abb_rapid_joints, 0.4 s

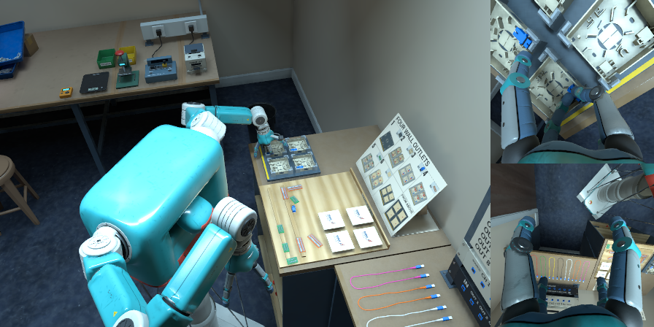R joints 96 53 -49 103 113 -114 -11, 381 -172 1314, 0 0 -100, 0 100 0, 126, tips 0 -73 123, 72 0 123, 0 72 123, -72 0 123. L joints -53 41 38 96 -114 61 -94, 32 693 865, 20 12 -97, 60 -80 2, 0, tips 0 7 122, 76 0 122, 0 -6 122, -76 0 121. Torso joints 568. Base. Camera 682 -598 2170, -38 62 -69, 88 47 -7
T_ROB_R: MoveAbsJ [95.9,52.9,-49.2,103.1,112.9,-114.5,-11.4], vmax, fine, tool0;
T_ROB_R: g_MoveTo 126.1;
T_ROB_R: Set_thumb [0.0,-72.6,123.2];
T_ROB_R: Set_index [72.4,0.0,123.3];
T_ROB_R: Set_middle [0.0,72.4,123.3];
T_ROB_R: Set_ring [-72.4,0.0,123.3];
T_ROB_L: MoveAbsJ [-53.3,41.1,37.6,95.9,-114.4,61.5,-93.6], vmax, fine, tool0;
T_ROB_L: g_MoveTo 0.0;
T_ROB_L: Set_thumb [0.0,7.1,121.9];
T_ROB_L: Set_index [75.8,0.0,121.6];
T_ROB_L: Set_middle [0.0,-6.3,122.4];
T_ROB_L: Set_ring [-76.1,0.0,121.4];
Set_torso [568.1];
Set_base [0.0,0.0,0.0];

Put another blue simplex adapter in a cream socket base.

T_ROB_L: g_MoveTo 9.4;
T_ROB_L: Set_thumb [0.0,13.8,121.1];
T_ROB_L: Set_index [86.6,0.0,115.7];
T_ROB_L: Set_middle [0.0,-9.3,122.4];
T_ROB_L: Set_ring [-87.8,0.0,115.4];
